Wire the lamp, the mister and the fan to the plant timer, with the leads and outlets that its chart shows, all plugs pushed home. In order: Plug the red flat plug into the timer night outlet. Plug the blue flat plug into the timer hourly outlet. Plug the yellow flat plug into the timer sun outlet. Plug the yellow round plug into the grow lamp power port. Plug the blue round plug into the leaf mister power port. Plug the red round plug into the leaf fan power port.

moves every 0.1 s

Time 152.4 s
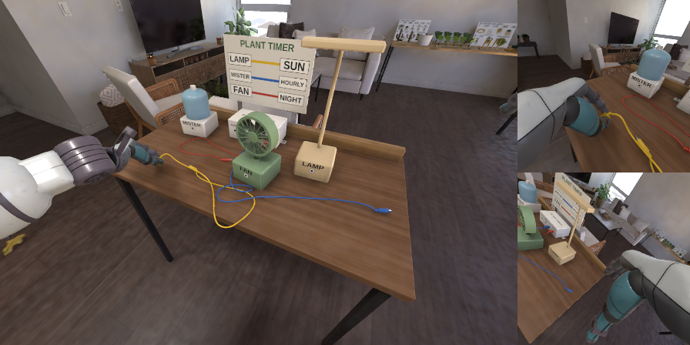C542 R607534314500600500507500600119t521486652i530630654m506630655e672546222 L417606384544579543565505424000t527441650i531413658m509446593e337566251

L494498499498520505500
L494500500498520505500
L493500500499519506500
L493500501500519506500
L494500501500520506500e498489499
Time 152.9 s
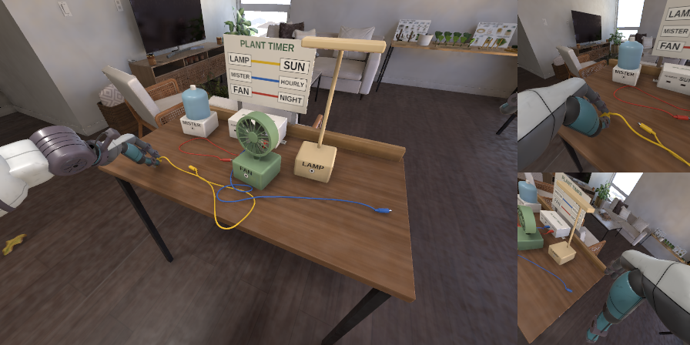C542 R607534314500600500507500600119t521486652i530630654m506630655e672546222 L414606384546585525535508407000t527441650i531413658m509446593e334559248

L495501502500520506500e499491502
L495501503501519506500
L496502504501519505500
L498502505501519505500
L499502505502519506500
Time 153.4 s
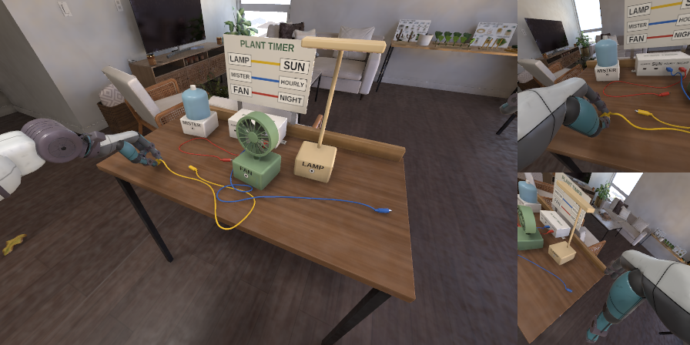C542 R607534314500600500507500600119t521486652i530630654m506630655e672546222 L412607384543590510500511401000t527441650i531413658m509446593e335558251

L499502505502519506500
L500501505503519505500
L500501505503519505500
L500502505503519505500
L501502505503519505500
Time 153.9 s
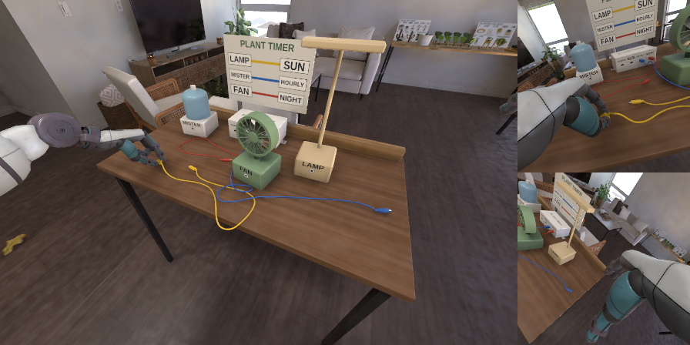C542 R607534314500600500507500600119t521486652i530630654m506630655e672546222 L412608387535594501465514407000t527441650i531413658m509446593e338562257

L501501505504519505500
L501501505504519505500
L501501505505519504500
L501501505505519504500e510507517
L501502505505519504500e511506518
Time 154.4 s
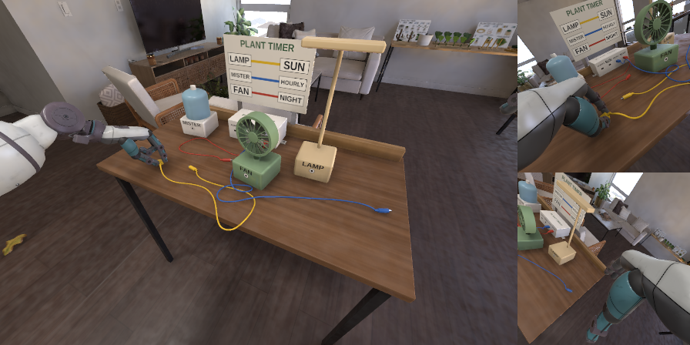C542 R607534314500600500507500600119t521486652i530630654m506630655e672546222 L412609389527596499435517426000t527441650i531413658m509446593e343567265

L501501505505519503500e512507518
L501501505505519502500
L501501505505519502500
L502502505506519503500
L502502505506519503500
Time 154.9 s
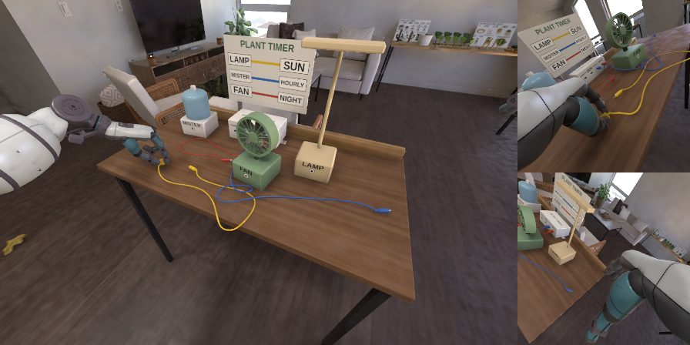C542 R607534314500600500507500600119t521486652i530630654m506630655e672546222 L412610392522598500413520455000t527441650i531413658m509446593e350571275

L502501505505518501500
L502501505505518500500
L502502505506519500500
L502502505506519500500e516501521
L502501506506519500500e516498521
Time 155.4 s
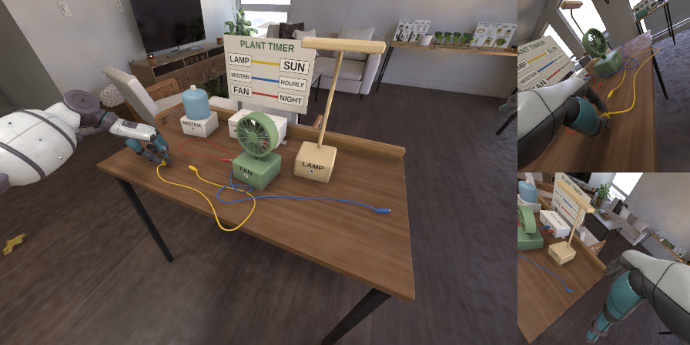C542 R607534314500600500507500600119t521486652i530630654m506630655e672546222 L413611394522597504403523489000t527441650i531413658m509446593e357574285

L502500505506519500500
L502501505506519500500
L502502505505518499500
L502502506505519498500
L502502506505519498500
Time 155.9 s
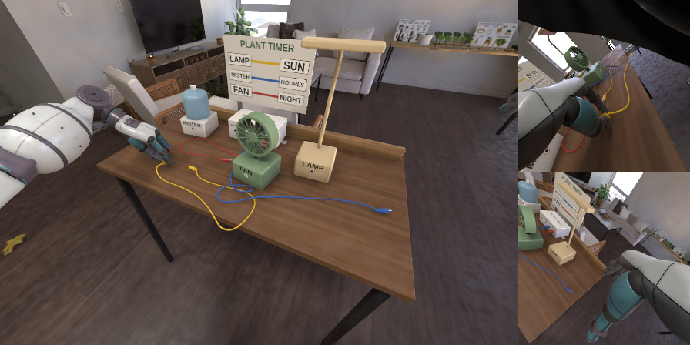C542 R607534314500600500507500600119t521486652i530630654m506630655e672546222 L414611397527596506406525525000t527441650i531413658m509446593e367574295

L502502506505519498500
L503502505505517498500
L506503508503512499500
L507504511501506500500
L505505509500502501500
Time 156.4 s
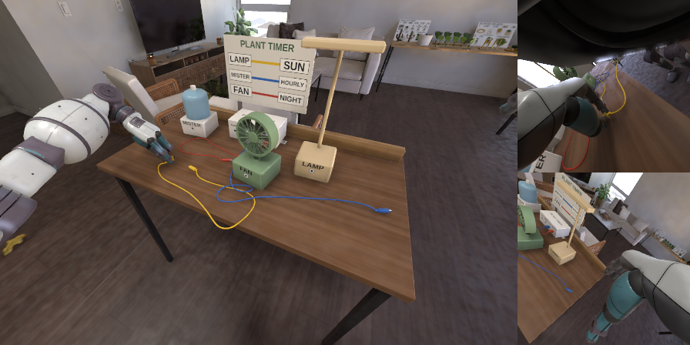C542 R607534314500600500507500600119t521486652i530630654m506630655e672546222 L417612401533594506417526549000t527441650i531413658m509446593e378572306

L502505503
hold
L499501499
hold
hold
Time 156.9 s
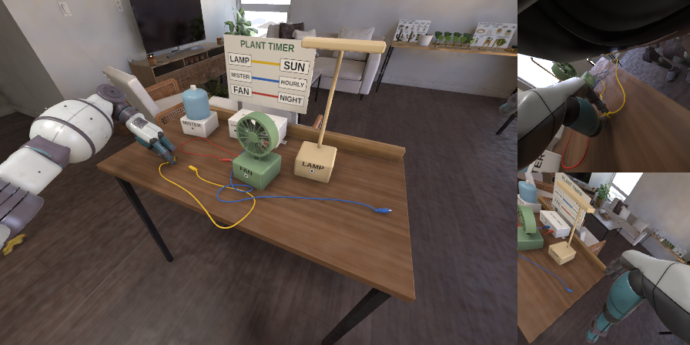C542 R607534314500600500507500600119t521486652i530630654m506630655e672546222 L417614402532595506417525549000t527441650i531413658m509446593e380572307

Lt498513503i500491500
Lt497521504i500487500
Lt498522504i501486500
Lt498525504i500496500
L499504501t498528503i500503500
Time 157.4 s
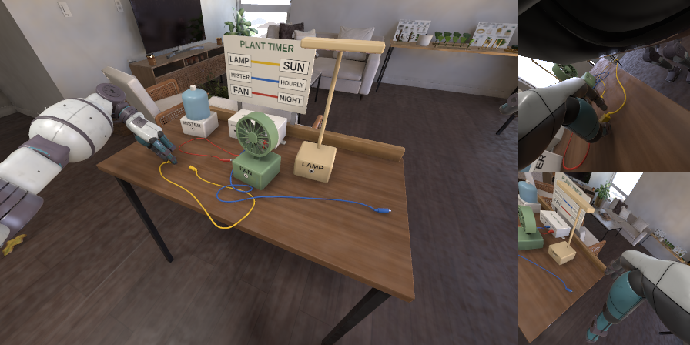C541 R607534314500600500507500600119t521486652i530630654m506630655e671546222 L417613402532595506417525549013t524457652i531400658m509446593e379572307

Lt499527503i500505500
Lt501522503
Lt503510503
Lt504505503i500501500
hold
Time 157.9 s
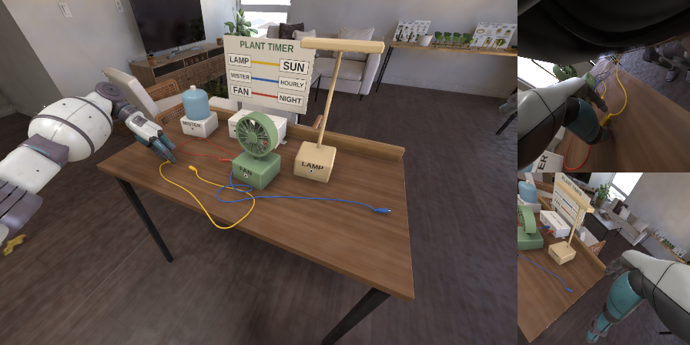C541 R607534314500600500507500600119t521486652i530630654m506630655e671546222 L417612402531595506416524549019t523465655i531405658m509446593e379572307

hold
hold
hold
hold
hold
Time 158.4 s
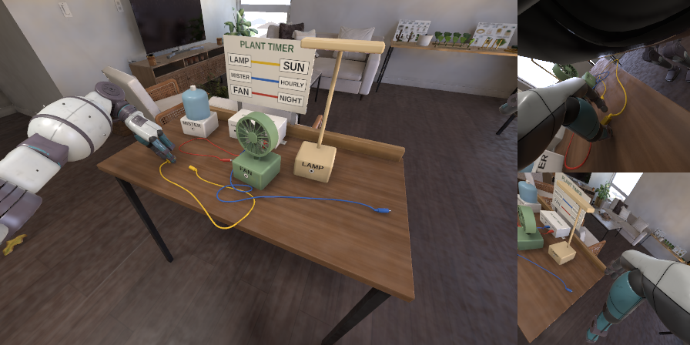C541 R607534314500600500507500600119t521486652i530630654m506630655e671546222 L417612402531595507416524549017t523463655i531405658m509446593e379572307

hold
hold
hold
L500502500
L500495500e498495501
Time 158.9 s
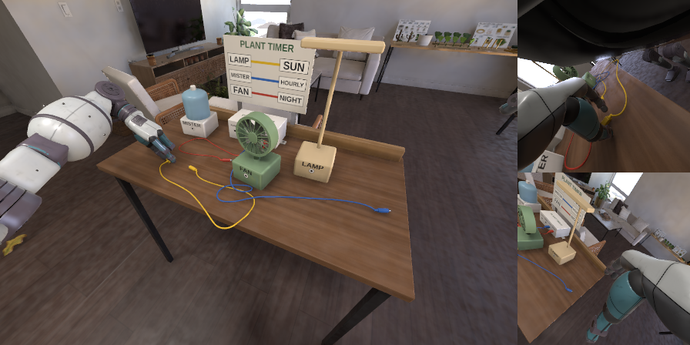C542 R607534314500600500507500600119t521486652i530630654m506630655e671546222 L417611402531595506416524549020t524466656i531405658m509446593e379571307

L500487501
L500480500500499499500
L501484499498493501500i499498499
L500493499495485502500i499495499
L500499499493481503500i499494499
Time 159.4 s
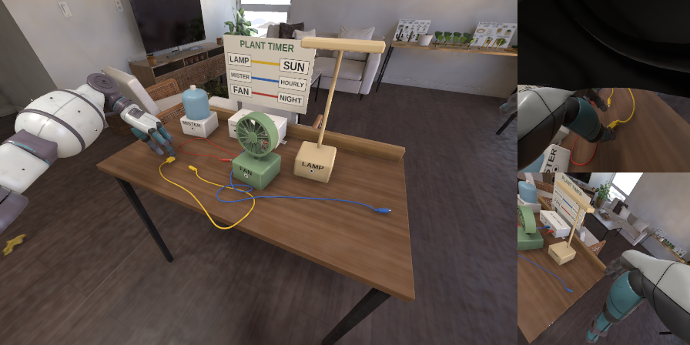C542 R607534314500600500507500600119t521486652i530630654m506630655e671546222 L417605402528596506410524536027t526471657i530402657m509446593e375570305

L500499499494481502500i499497499
L500498499494481502500i499499499
L500498499494481502500i500501499e481499483
L500498498494481501500
L500498498494481500500i500500499
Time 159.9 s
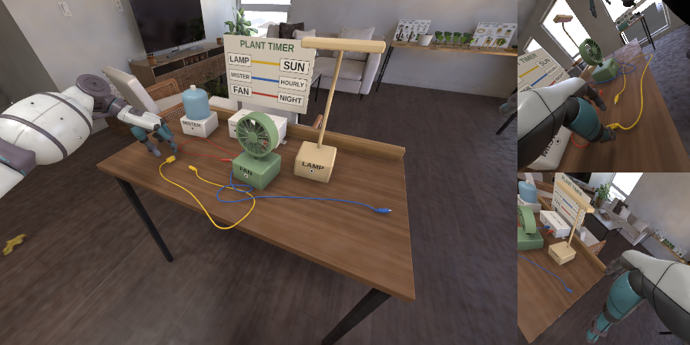C542 R607534314500600500507500600119t521486652i530630654m506630655e671546222 L417604401522597503403522501027t526471657i530401655m509446593e366570296

L500499498494481500500
L499499498494481500500
L500500497493481499500
L499499498493481499500
L499499498494481499500
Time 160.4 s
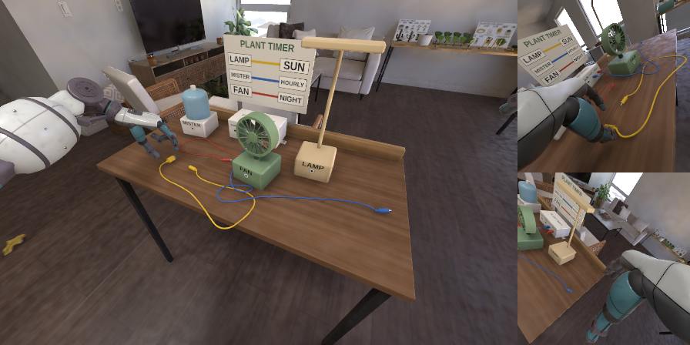C542 R607534314500600500507500600119t521486652i530630654m506630655e672546222 L417604400522598498408520465028t526471657i530401655m509446593e359571288

L499499497494481498500
L499499497494481497500
L499499497494481497500e485494482
L500500497495481497500
L500500497495481497500
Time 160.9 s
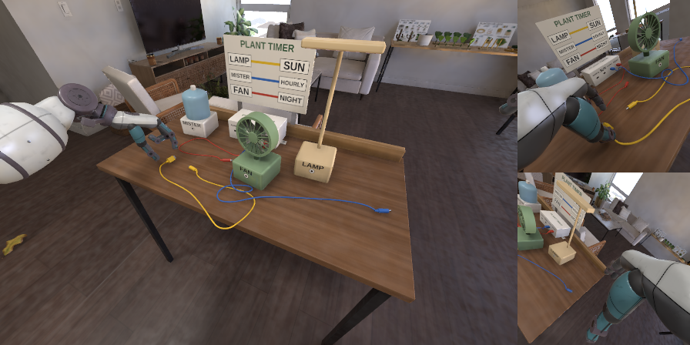C542 R607534314500600500507500600119t521486652i530630654m506630655e672546222 L417604398527596496427518434028t526471657i530401655m509446593e352569279

L499501496495481496500
L499500496495481495500
L499501496495481495500
L499500496496481495500
L500501495496481495500
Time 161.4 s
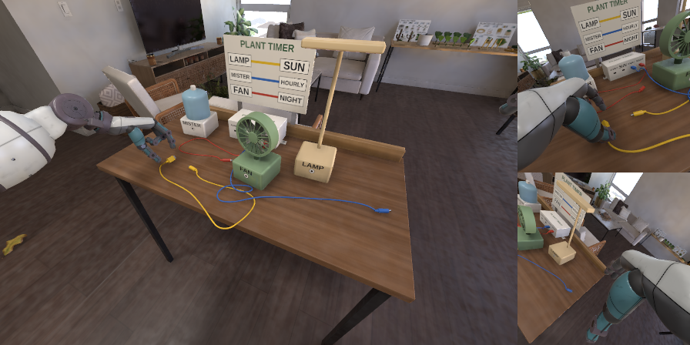C542 R607534314500600500507500600119t521486652i530630654m506630655e672546222 L417604396536593498455516412028t526471657i530401655m509446593e345567270

L500501495496481495500
L500501496497481494500
L500502496498481494500e490490485
L500503496497481494500
L501502496497481494500
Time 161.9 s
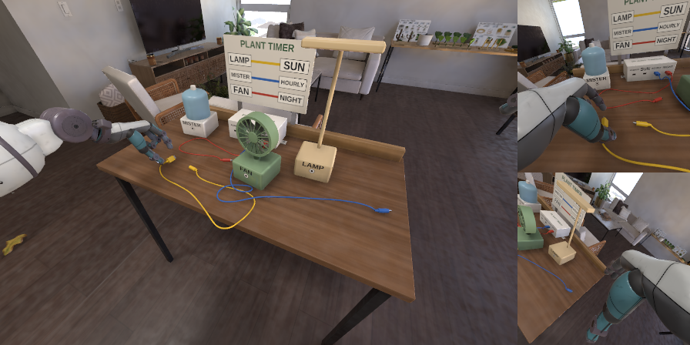C542 R607534314500600500507500600119t521486652i530630654m506630655e672546222 L418604395545589506490512401028t526471657i530401655m509446593e340562262

L501502496498481494500
L501503495499481493500
L501503496500481493500
L501502496500481493500
L502503497499481493500
